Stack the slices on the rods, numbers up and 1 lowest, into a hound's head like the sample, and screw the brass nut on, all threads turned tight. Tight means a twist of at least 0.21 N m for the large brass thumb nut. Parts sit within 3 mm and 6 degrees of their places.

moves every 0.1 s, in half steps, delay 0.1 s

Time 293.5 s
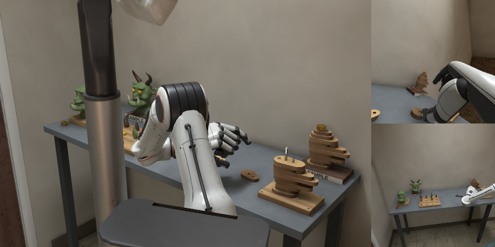C521 R542638560576560524564426481057t521513677i521620678m509562605r486557594l470556585e500568464

R503484495542530520500
R503484495541530521500
R505484496540530523500
R506488495540530523500
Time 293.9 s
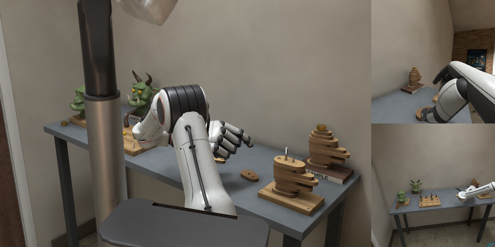C521 R542635559572564527566449445057t521513677i521620678m509562605r486557594l470556585e501570466

R507494493542530524500
R507502493539532525500
R507508493539532525500
R506516495535530524500
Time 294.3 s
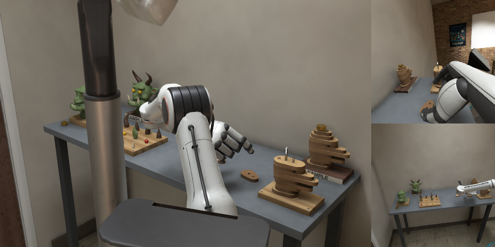C521 R543636559567567531556481419057t521513677i521620678m509562605r486557594l470556585e503571468

R506518495531526522500
R502522497520516516500
R502524497
R502518497
